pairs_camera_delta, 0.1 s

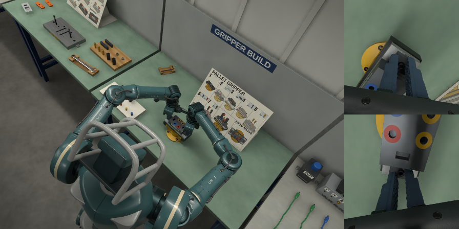R 89 94 1349, -12 56 82, 36 -74 57, 13. L -16 9 1395, -12 56 82, 37 -74 56, 13. Base. Camera 1253, 11 -56 -82

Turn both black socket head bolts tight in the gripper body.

R: position x=+0 y=-2 z=+1 rotation rx=+2.3 ry=-11.3 rz=-16.3 | L: position x=+0 y=+2 z=-1 rotation rx=+2.3 ry=-11.3 rz=-16.3 | base forward=+0 left=+0 turn_left=+0.0
